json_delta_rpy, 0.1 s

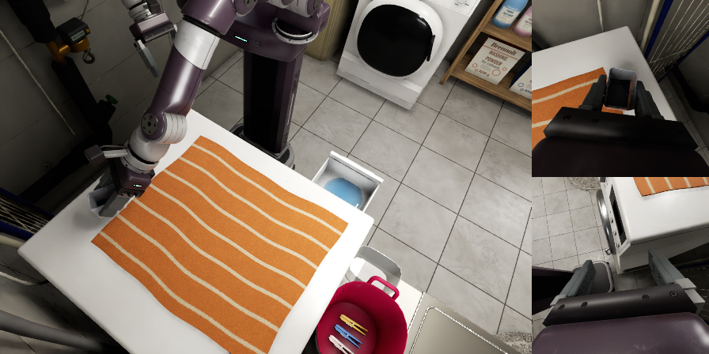R 330 -31 1076, 15 63 -76, 99 -9 12, 94. L 711 136 1069, 65 -32 -69, -50 -86 -7, 49. Camera 793 552 1700, -45 -24 -86, -56 82 6

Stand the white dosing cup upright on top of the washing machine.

{"left": {"position": {"x": 11.4, "y": -11.5, "z": -5.5}, "rotation": {"roll": -1.2, "pitch": -0.2, "yaw": 0.4}, "grip": 0.47}}
